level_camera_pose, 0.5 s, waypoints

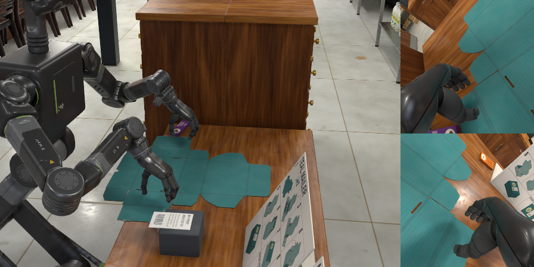R -135 868 1400, -13 99 -7, 98 12 -15, 65, tips 15 7 125, 21 87 126, 4 87 126, -12 88 122, -27 88 109. L -74 867 1816, -11 99 10, -98 -12 13, 50, tips 15 -14 124, 21 -79 125, 4 -79 125, -13 -80 121, -28 -82 109. Base. Camera 929, 0 43 90, 100 0 0
R466717600487599493598512485065t500500500i500500500m500500500r500500500l500500500 L482717704489599510402488513050t500500500i500500500m500500500r500500500l500500500 B500500500

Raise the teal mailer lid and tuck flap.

R466717600487599493598512485066m500501500l500501500 L482717704489599510402488513049r500499500
